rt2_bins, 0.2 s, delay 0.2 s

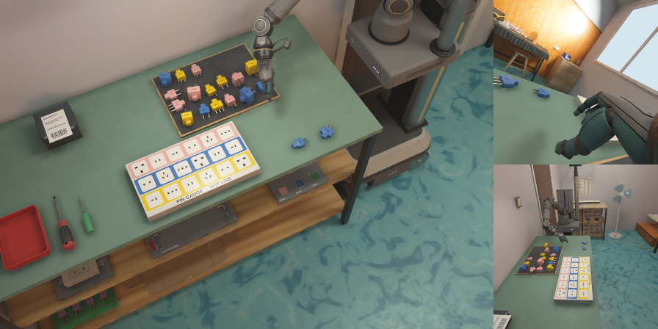R 581 81 83, -2 37 -93, 56 77 29, 34, tips 13 7 105, 13 71 105, 6 37 62. Base. Camera 1089 1043 1415, -20 -48 -85, -90 43 -3

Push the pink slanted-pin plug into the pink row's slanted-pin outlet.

0 140 92 126 145 160 86 146 128 128 128 128 128 128 128 128 128 128 128 128
